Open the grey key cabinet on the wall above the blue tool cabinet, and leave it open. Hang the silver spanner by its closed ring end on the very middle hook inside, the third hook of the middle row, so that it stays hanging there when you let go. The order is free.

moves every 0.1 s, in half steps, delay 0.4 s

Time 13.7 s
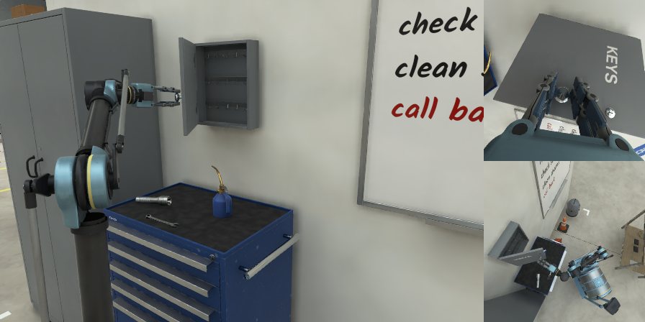C514 R430525594575510566508400506034

R415498558498512501500
R429496555498510501500
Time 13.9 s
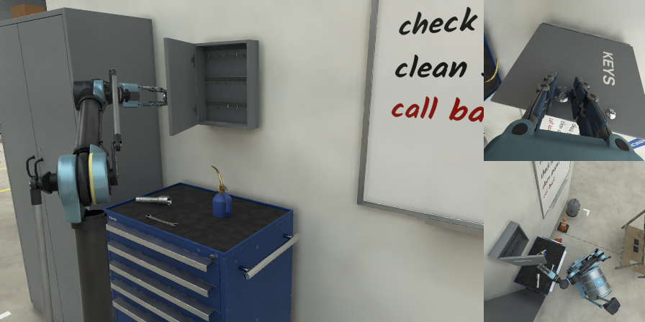C514 R419525596578510562508400505034

R445498547498506501500
R462498534500504500500
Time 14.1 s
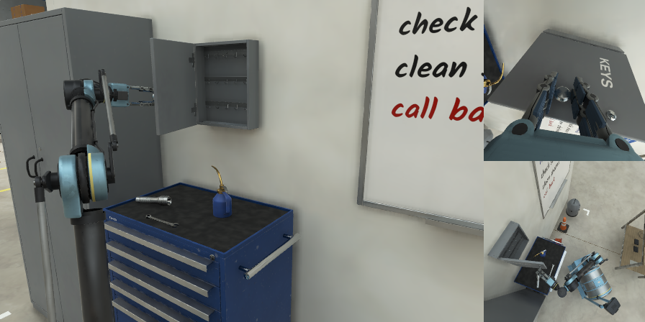C514 R408525601582510557508401506034

R477498517
R489498504498500501500
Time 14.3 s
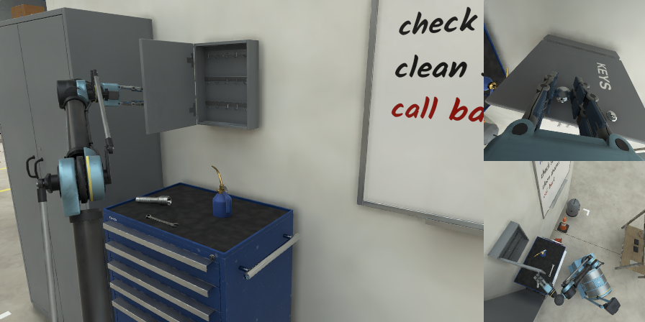C514 R400525607585510552509401505034

R495498498
hold
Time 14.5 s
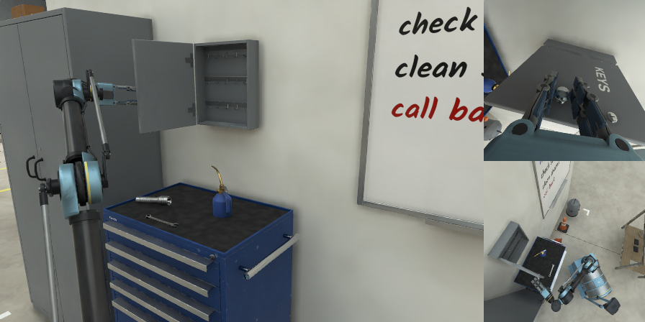C514 R394525613586510550509401505034

R497498499500500500500
hold
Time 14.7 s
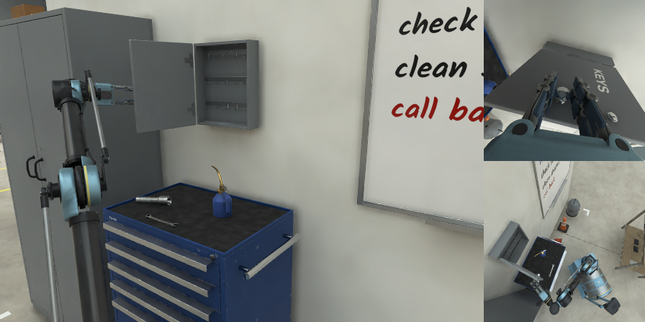C514 R392525615587510549509400504033

hold
hold
R496498500500500500517
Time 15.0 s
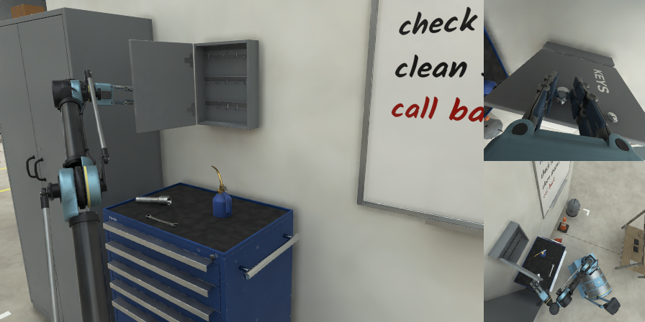C514 R392525615587510549509400505033

hold
hold
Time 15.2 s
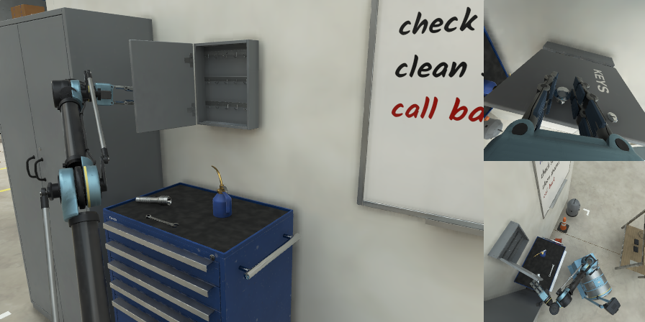C514 R392525615587510549509400505033

hold
R496498500
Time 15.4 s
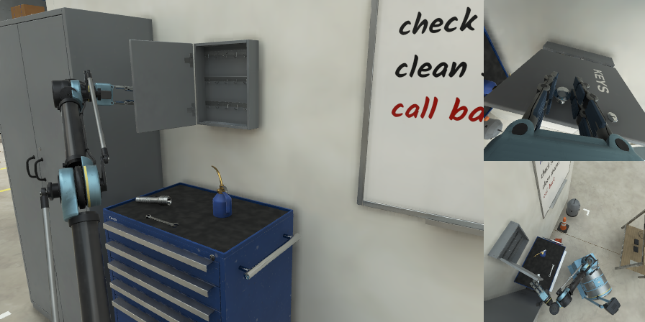C514 R392525615587510549508400505033

R476500488499500503500
R454502475497498503500
